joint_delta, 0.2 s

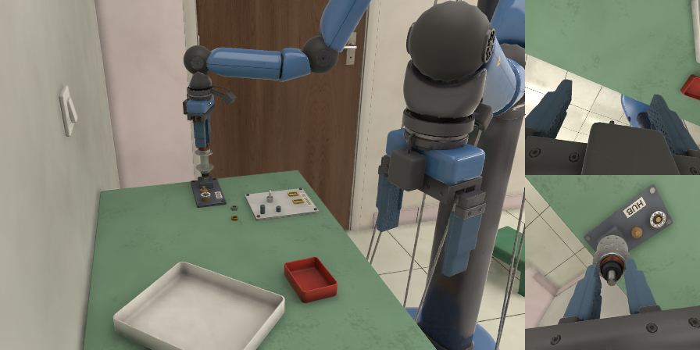R joints 24 20 76 0 -95 16, 513 -413 148, -1 0 -100, 64 77 -1, 30. L joints 25 40 73 0 -114 -25, 596 456 327, 0 0 -100, 0 -100 0, 94. Torso joints 845. Base. Camera 988 793 631, -44 -80 -42, -88 48 0

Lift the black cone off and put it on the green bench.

R500498503500503765500 B500500500
